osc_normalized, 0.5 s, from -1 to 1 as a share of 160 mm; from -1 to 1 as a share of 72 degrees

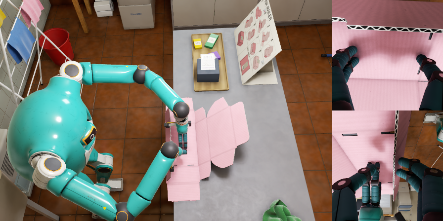R 528 -58 68, 2 38 -92, -100 -3 -3, 37, tips 0 -29 146, 12 27 146, -12 24 146. L 570 59 18, 0 -1 -100, -2 100 -1, 110, tips 0 64 146, 12 -63 147, -12 -63 147. Base. Camera 599 -673 1386, -7 54 -84, 100 2 -7

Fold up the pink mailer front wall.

[-0.200, -0.235, 0.237, 0.099, 0.116, -0.251, 0.41, 0.000, 0.000, 0.000, 0.000, 0.001, 0.003, 0.000, 0.019, 0.008, 0.000, 0.000, 0.000, 0.000, 0.000, 0.000, -0.76, 0.000, 0.000, 0.000, 0.000, 0.000, 0.000, 0.000, 0.000, 0.000, 0.000, 0.000, 0.000]
